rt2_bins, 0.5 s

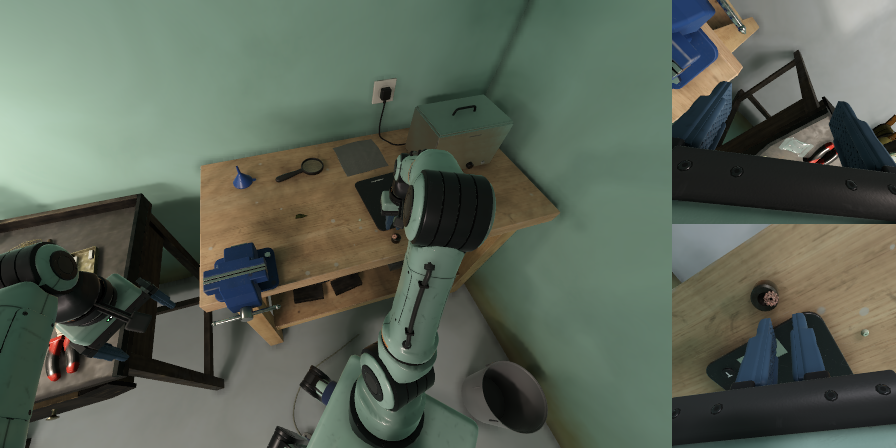R 65 -542 55, 1 -2 -100, 89 46 0, 18. L 363 -2 192, 0 0 -100, 0 100 0, 94. Camera -8 -63 704, 28 -50 -82, -87 -49 0

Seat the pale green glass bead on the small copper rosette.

0 200 123 120 107 119 156 206 128 128 128 128 128 128 0
